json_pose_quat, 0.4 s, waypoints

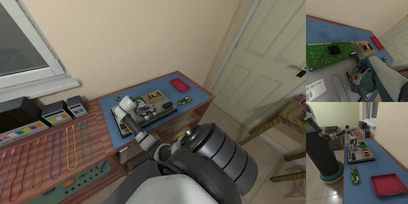R 476 -342 92, 0 0 -100, 31 -95 0, 38, tips 15 21 124, 24 73 125, 6 74 126, -10 40 66, -22 39 60. Base. Head -46 46. Camera 51 -61 713, 48 -50 -72, -72 -70 0
{"arm": {"position": [0.476, -0.342, 0.092], "rotation": [0.001, -0.988, -0.157, 0.000], "gripper": 0.038, "thumb": [0.015, 0.021, 0.124], "index": [0.024, 0.073, 0.125], "middle": [0.006, 0.074, 0.126], "ring": [-0.010, 0.040, 0.066], "little": [-0.022, 0.039, 0.060]}, "base": [0.000, 0.000, 0.000], "head": [-0.798, 0.799]}

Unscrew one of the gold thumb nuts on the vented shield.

{"arm": {"rotation": [0.002, -0.988, -0.157, 0.001], "gripper": 0.021, "thumb": [0.015, 0.032, 0.124], "index": [0.024, 0.062, 0.125], "middle": [0.006, 0.062, 0.125], "little": [-0.021, 0.039, 0.060]}}
